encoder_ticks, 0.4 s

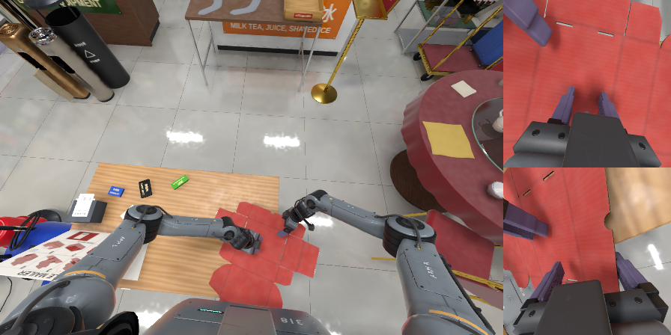R joints 44 32 -102 73 -47 3 53, 274 -147 824, -34 35 -87, 87 -24 -43, 94. L joints 33 20 -107 85 -25 -26 26, 173 -32 820, -11 -41 -91, -97 26 0, 46. Torso joints 661. Base. Head 6 69. Camera 216 6 1769, 36 4 -93, 10 -100 0
2547,2414,889,2877,1518,2086,2650,94,2427,2280,833,3015,1759,1750,2343,46,661,0,0,2048,2113,2830

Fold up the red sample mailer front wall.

2549,2435,896,2924,1513,2070,2663,94,2426,2277,832,3007,1763,1753,2341,47,661,0,0,2048,2112,2830
